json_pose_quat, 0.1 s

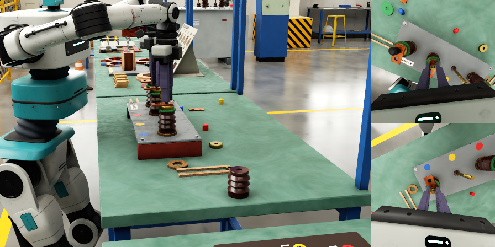R 460 -81 178, 0 0 -100, 16 99 0, 18. L 377 145 177, 0 0 -100, 82 -57 0, 18. Base. Camera 761 -1531 532, -16 95 -28, 99 17 0
{"right": {"position": [0.460, -0.081, 0.178], "rotation": [0.000, -0.082, -0.997, 0.000], "gripper": 0.018}, "left": {"position": [0.377, 0.145, 0.177], "rotation": [0.001, 0.887, 0.461, 0.001], "gripper": 0.018}, "base": [0.000, 0.000, 0.000]}

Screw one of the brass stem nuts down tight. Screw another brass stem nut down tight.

{"right": {"position": [0.460, -0.081, 0.179], "rotation": [0.000, -0.321, -0.947, 0.000], "gripper": 0.000}, "left": {"position": [0.377, 0.144, 0.177], "rotation": [0.001, 0.973, 0.233, 0.001], "gripper": 0.000}}
